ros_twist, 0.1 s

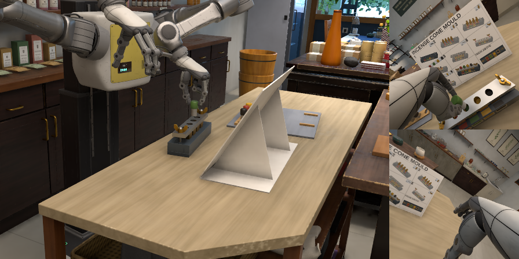R 561 -452 1143, 0 0 -100, 100 0 0, 104, tips 9 -10 133, 25 112 135, 6 113 135, -11 113 131. L 495 -100 977, 0 1 -100, -95 -33 0, 10, tips 16 -32 134, 16 -69 135, 7 -48 68, -11 -47 60. Base. Camera 1300 -1254 1337, -54 78 -31, 81 58 4

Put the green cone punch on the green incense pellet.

right_twist: {linear: {x: 0.000, y: 0.003, z: 0.001}, angular: {x: 0.00, y: 0.00, z: 0.00}}
right_gripper: {position: 0.104}
right_thumb: {thumb_x: 0.000, thumb_y: 0.000, thumb_z: 0.000}
right_index: {index_x: 0.000, index_y: 0.000, index_z: 0.000}
right_middle: {middle_x: 0.000, middle_y: 0.000, middle_z: 0.000}
right_ring: {ring_x: 0.000, ring_y: 0.000, ring_z: 0.000}
left_twist: {linear: {x: 0.003, y: 0.002, z: -0.005}, angular: {x: 0.00, y: 0.00, z: 0.00}}
left_gripper: {position: 0.000}
left_thumb: {thumb_x: 0.000, thumb_y: 0.000, thumb_z: 0.000}
left_index: {index_x: 0.000, index_y: -0.010, index_z: 0.005}
left_middle: {middle_x: 0.000, middle_y: 0.000, middle_z: 0.000}
left_ring: {ring_x: 0.000, ring_y: 0.000, ring_z: 0.000}
cmd_vel: {linear: {x: 0.000, y: 0.000}, angular: {z: 0.00}}
